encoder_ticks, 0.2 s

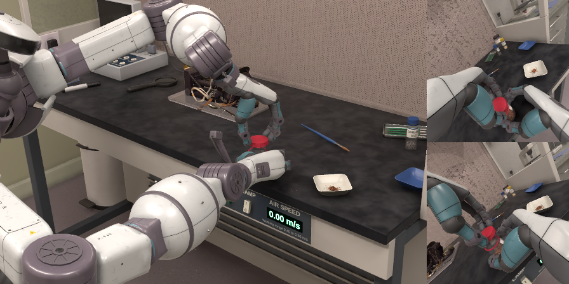R joints 118 50 -89 111 -110 14 -91, 759 46 36, -13 92 -37, 99 13 0, 44, tips 23 23 153, 30 87 154, 5 87 155. L joints 144 31 -94 108 71 -99 102, 759 47 100, -1 -1 -100, -87 -50 1, 40, tips 22 -27 153, 33 -87 155, 9 -87 154. Torso joints 274. Camera 749 -1368 744, -7 91 -42, 100 5 -5
3386,2612,1034,3313,800,2210,1018,44,23,23,153,30,87,154,5,87,155,3690,2404,977,3271,2854,917,3213,40,22,-27,153,33,-87,155,9,-87,154,274

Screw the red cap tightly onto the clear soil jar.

3386,2612,1034,3313,800,2211,1018,29,24,55,145,29,68,149,6,74,151,3689,2407,977,3276,2853,917,3214,25,23,-39,151,33,-81,153,9,-80,152,274
